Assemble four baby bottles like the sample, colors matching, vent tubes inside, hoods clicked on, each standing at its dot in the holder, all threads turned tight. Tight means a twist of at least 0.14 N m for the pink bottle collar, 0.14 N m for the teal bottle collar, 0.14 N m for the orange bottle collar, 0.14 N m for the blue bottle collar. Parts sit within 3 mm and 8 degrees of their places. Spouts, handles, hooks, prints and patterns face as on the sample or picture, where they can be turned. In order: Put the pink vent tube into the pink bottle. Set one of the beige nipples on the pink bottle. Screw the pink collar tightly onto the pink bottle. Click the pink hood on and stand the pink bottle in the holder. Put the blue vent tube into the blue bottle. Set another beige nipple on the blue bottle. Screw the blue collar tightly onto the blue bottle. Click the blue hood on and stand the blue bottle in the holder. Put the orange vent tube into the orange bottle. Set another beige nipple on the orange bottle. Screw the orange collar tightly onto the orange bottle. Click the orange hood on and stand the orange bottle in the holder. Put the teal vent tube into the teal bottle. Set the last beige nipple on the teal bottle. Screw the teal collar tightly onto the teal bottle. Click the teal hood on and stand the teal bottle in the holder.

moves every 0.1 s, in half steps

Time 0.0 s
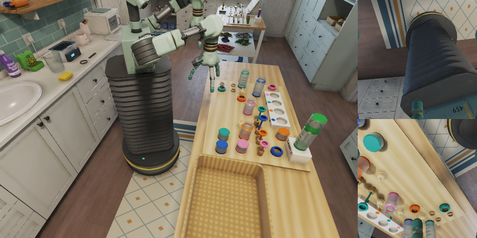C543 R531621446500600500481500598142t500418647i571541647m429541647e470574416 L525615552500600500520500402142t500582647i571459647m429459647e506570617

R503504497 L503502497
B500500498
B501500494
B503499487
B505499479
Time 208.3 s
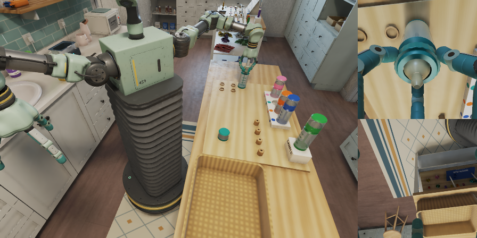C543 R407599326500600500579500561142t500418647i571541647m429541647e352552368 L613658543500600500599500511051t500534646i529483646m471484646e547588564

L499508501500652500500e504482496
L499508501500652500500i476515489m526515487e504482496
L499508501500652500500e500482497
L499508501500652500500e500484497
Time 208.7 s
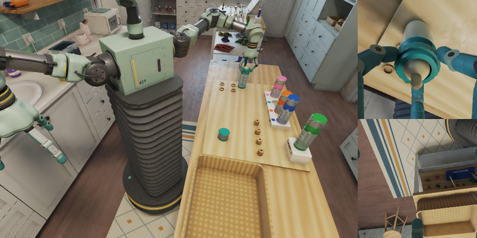C543 R407599326500600500579500561142t500418647i571541647m429541647e352552368 L612658543500600500581500441051t500534646i529483646m471484646e547585564

L499508501500652500500e504486496
L499508501500652500500e504488496
L499508501500652500500e506486494
L499508501500650500500e506486494
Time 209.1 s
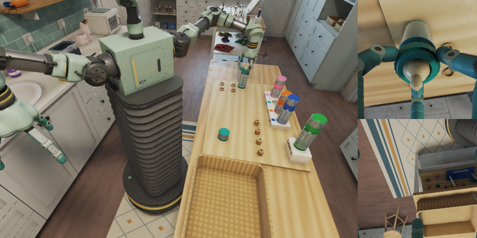C543 R407599326500600500579500561142t500418647i571541647m429541647e352552368 L612658543500600500510500400051t500534646i529483646m472484646e547583563

L499508501500650500500e506486494
L499508501500650500500e504490496
L500508500500644500500e504492496
L500506500500606500500
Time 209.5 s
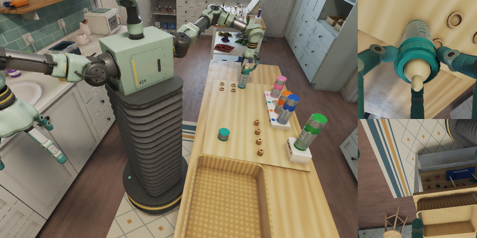C543 R407599326500600500579500561142t500418647i571541647m429541647e352552368 L612658543500600500425500433051t500534646i529483646m472484646e548581563

hold
hold
hold
hold
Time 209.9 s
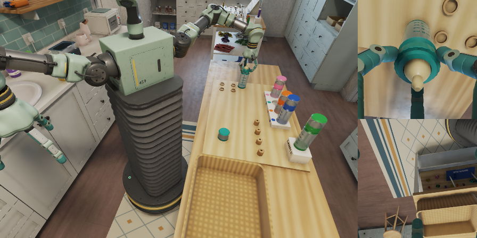C543 R407599326500600500579500561142t500418647i571541647m429541647e352552368 L612658543500600500411500454051t500534646i529483646m472484646e548580562

L499506501500502500500
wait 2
Lt500490497i487508496m513509495
L500504500t500501500i499500500m501500500
L500502500t500502500i501499500m499499500
Lt500502500i502499500m498499500
L499500501500498500500t500503500i503498500m497498500
L497500500500492500500t500508500i507496500m492496500
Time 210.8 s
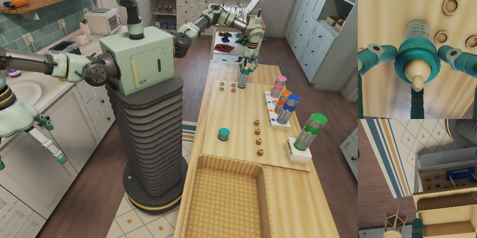C543 R407599326500600500579500561142t500418647i571541647m429541647e352552368 L613658543500600500411500455057t500537646i532482646m469482646e548580562

L497500500500470500500t500509500i507496500m492495500
L497500500500444500500t500506501
L499500501500406500500
L499500501500376500500i501499501m499499501e499514504
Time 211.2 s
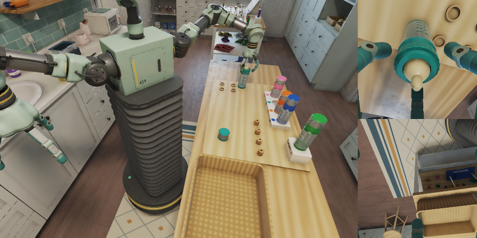C543 R407599326500600500579500561142t500418647i571541647m429541647e352552368 L612658543500600500426500433073t500545647i538478646m461478646e548580562

L500502500500354500500
L499502499500346500500
L499502499500344500500e500514503
L497502500500344500500
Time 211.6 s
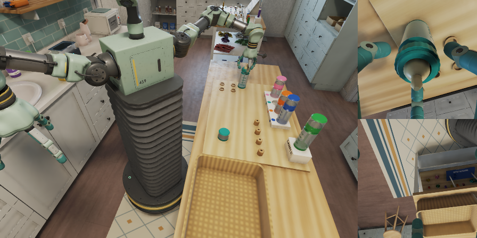C543 R407599326500600500579500561142t500418647i571541647m429541647e352552368 L612658543500600500489500401074t500545647i539477647m461477647e548582563

L500502500500344500500e494518506
L499502501500344500500
L500502500500344500500e494520506
L500502500500344500500
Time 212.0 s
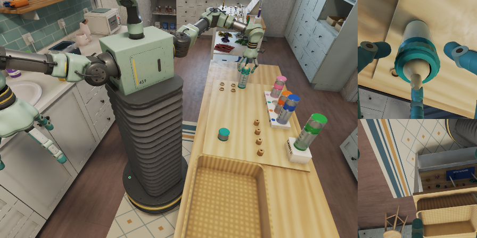C543 R407599326500600500579500561142t500418647i571541647m429541647e352552368 L612658543500600500569500428074t500545647i539477647m461477647e547585564

L500502500500342500500
L499502501500342500500e496520504
L499502501500342500500
L499502501500344500500e500526503
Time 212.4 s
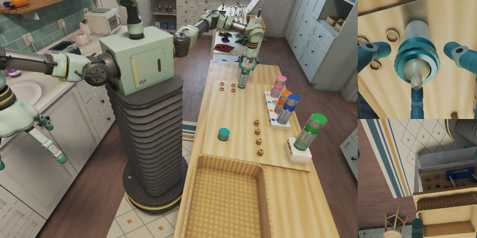C543 R407599326500600500579500561142t500418647i571541647m429541647e352552368 L613658543500600500598500519074t500545647i539477647m461477647e547588564

L499500501500344500500
L500500500500344500500e501526501
L500502500500344500500
L499502501500344500500
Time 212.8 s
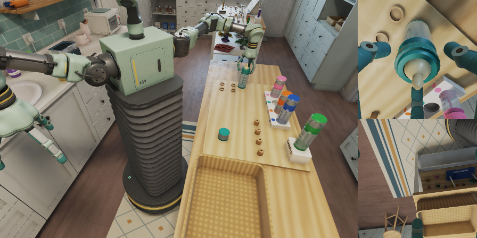C543 R407599326500600500579500561142t500418647i571541647m429541647e352552368 L613658543500600500547500588074t500545647i539477647m461477647e546592565

L499502501500344500500e500526503
L499502501500344500500
L499502501500342500500e497532500
L499502501500342500500
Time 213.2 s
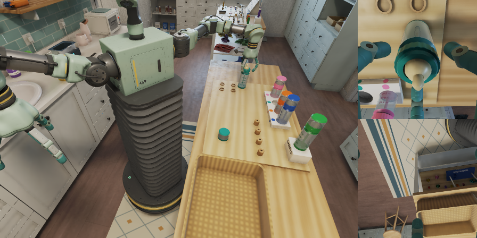C543 R407599326500600500579500561142t500418647i571541647m429541647e352552368 L613658543500600500462500592074t500545647i539477647m461477647e546596565

L499500501500344500500e497530500
L499502501500352500500
L499502501500392500500
hold
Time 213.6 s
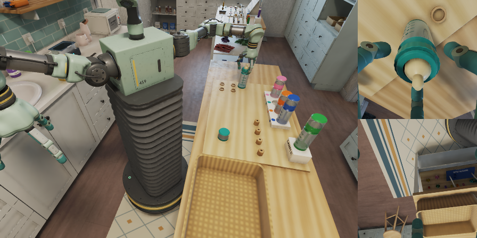C543 R407599326500600500579500561142t500418647i571541647m429541647e352552368 L613658543500600500409500542074t500545647i539477647m461477647e546601565

hold
hold
hold
hold
Lt500491500i493504500m507505500
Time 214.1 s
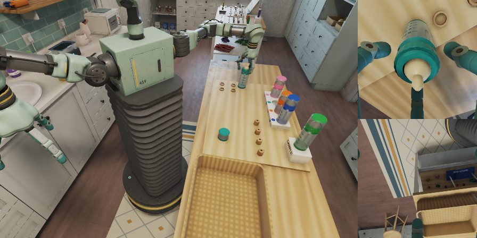C543 R407599326500600500579500561142t500418647i571541647m429541647e352552368 L613658543500600500403500526074t500545647i539477647m461477647e546601565

Lt500488500i490506500m510506500
Lt500487500i489506500m511506500
Lt500495500m508504500
Lt500494498i492505497m508505497
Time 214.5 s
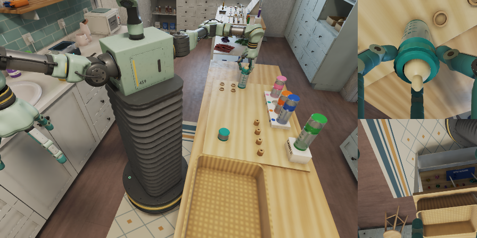C543 R407599326500600500579500561142t500418647i571541647m429541647e352552368 L613658543500600500403500526054t500534647i531482647m469482647e546601565

Lt500485494i482511492m518511492
Lt500477490i473516486m527516486
Lt500478491m526515487
L499504501499512499500t500479492
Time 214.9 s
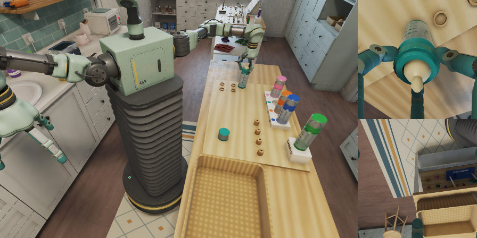C543 R407599326500600500579500561142t500418647i571541647m429541647e352552368 L613658543500600500403500526051t500533646i530483646m471483646e546601565

L499508501499532499500
L499512501500566500500e500496500
L497510500500602500500e499486501
L500510500500630500500e503478500
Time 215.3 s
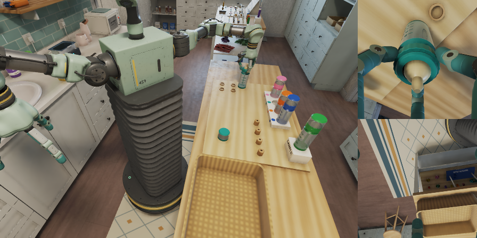C543 R407599326500600500579500561142t500418647i571541647m429541647e352552368 L613659543500600500415500553051t500532646i529483646m470484646e546600565

L500510500500646500500e499476501
L500510500500652500500e503476500
L500508500501652501500e501476501
L500510500501652501500i475516488m527513488e504476496
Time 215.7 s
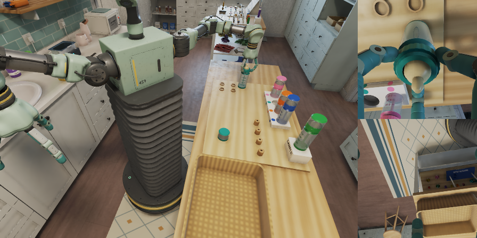C543 R407599326500600500579500561142t500418647i571541647m429541647e352552368 L613659543500600500481500598051t500533646i529483646m470484646e546596565

L497510500501652501500e501478499
L497510500500652500500
L497510500499652501500
L497510500499652501500e503478497
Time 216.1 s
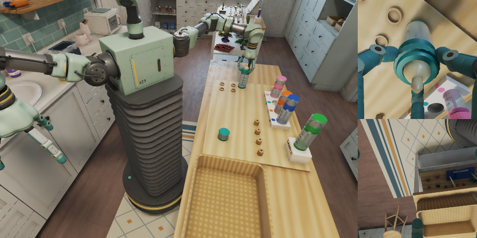C543 R407599326500600500579500561142t500418647i571541647m429541647e352552368 L613659543501600500561499579051t500533646i529483646m471483646e547592565

L497510500501654501500e503482497
L497510500500654500500
L496510501501654501500
L496510501501652501500e504480496
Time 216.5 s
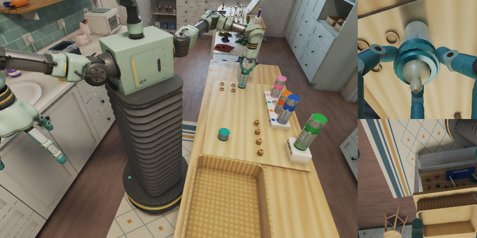C543 R407599326500600500579500561142t500418647i571541647m429541647e352552368 L613659543501600500600499505051t500533646i530483646m471483646e547588564

L496510501501652501500e504484496
L497510503500652500500e503488497
L497510503499652501500e504484496
L497510503501652501500e504486496
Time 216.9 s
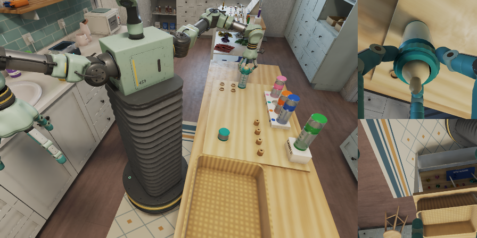C543 R407599326500600500579500561142t500418647i571541647m429541647e352552368 L613659542501600500570499428051t500533646i530483646m471483646e547586564

L497510503501652501500e506484494
L497510503501654501500e506486494
L497510503501654501500e506486494
L499510504500654500500e504488496
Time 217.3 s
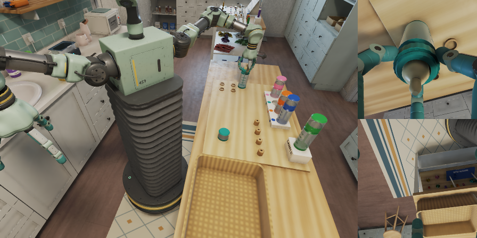C543 R407599326500600500579500561142t500418647i571541647m429541647e352552368 L612659543500600500491500400051t500533646i530483646m471483646e548583563

L500510503500652500500e504490496
L500508503500652500500e504490496
L500510503501652501500e506490494
L500510503501628501500
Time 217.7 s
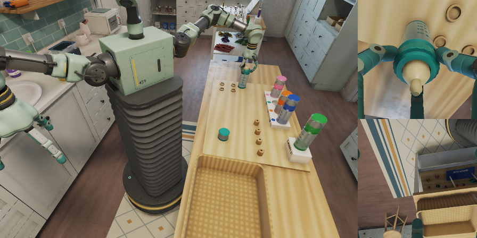C543 R407599326500600500579500561142t500418647i571541647m429541647e352552368 L612660543500600500414500449051t500532646i530483646m471483646e548581562

L499508501500582500500
L499508501i473514488m525514489
L499508501500512500500
hold
